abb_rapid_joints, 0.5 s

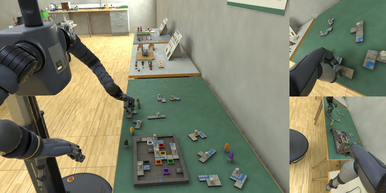R joints -40 45 62 120 100 -100 -61, 250 -451 272, 1 0 -100, 50 86 0, 96, tips 15 -12 123, 21 106 124, 4 106 125, -13 107 122, -28 104 102. L joints 15 49 -63 117 -1 -89 107, 384 262 32, 0 0 -100, -75 -67 0, 1, tips 15 -36 124, 16 -59 125, 6 -44 70, -10 -40 62, -21 -39 56. Torso joints 779. Base. Camera 522 -896 732, -3 89 -46, 100 2 -3
T_ROB_R: MoveAbsJ [-39.8,44.8,62.0,119.8,100.3,-99.7,-61.2], vmax, fine, tool0;
T_ROB_R: g_MoveTo 96.0;
T_ROB_R: Set_thumb [15.1,-12.1,123.0];
T_ROB_R: Set_index [21.1,105.7,124.2];
T_ROB_R: Set_middle [4.0,106.4,125.3];
T_ROB_R: Set_ring [-12.5,106.8,121.6];
T_ROB_R: Set_little [-28.2,104.4,102.2];
T_ROB_L: MoveAbsJ [15.3,49.1,-62.8,116.8,-0.6,-89.0,106.7], vmax, fine, tool0;
T_ROB_L: g_MoveTo 1.1;
T_ROB_L: Set_thumb [14.8,-35.5,124.0];
T_ROB_L: Set_index [15.7,-59.2,125.0];
T_ROB_L: Set_middle [6.1,-44.0,70.3];
T_ROB_L: Set_ring [-9.7,-40.0,62.2];
T_ROB_L: Set_little [-20.6,-39.3,56.1];
Set_torso [778.9];
Set_base [0.0,0.0,0.0];

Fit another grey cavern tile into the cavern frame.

T_ROB_R: MoveAbsJ [-39.8,44.9,62.1,119.8,100.3,-99.7,-61.2], vmax, fine, tool0;
T_ROB_R: Set_thumb [14.9,-12.0,123.1];
T_ROB_R: Set_index [21.1,105.6,124.2];
T_ROB_R: Set_middle [3.9,106.3,125.3];
T_ROB_R: Set_ring [-12.6,106.7,121.6];
T_ROB_R: Set_little [-28.2,104.3,102.2];
T_ROB_L: MoveAbsJ [28.1,46.1,-65.0,121.2,6.9,-88.2,88.3], vmax, fine, tool0;
T_ROB_L: g_MoveTo 0.0;
T_ROB_L: Set_thumb [16.5,-51.3,118.4];
T_ROB_L: Set_index [18.4,-43.6,119.2];
T_ROB_L: Set_middle [6.1,-44.1,66.0];
T_ROB_L: Set_ring [-9.7,-40.4,58.1];
T_ROB_L: Set_little [-21.0,-40.6,52.5];
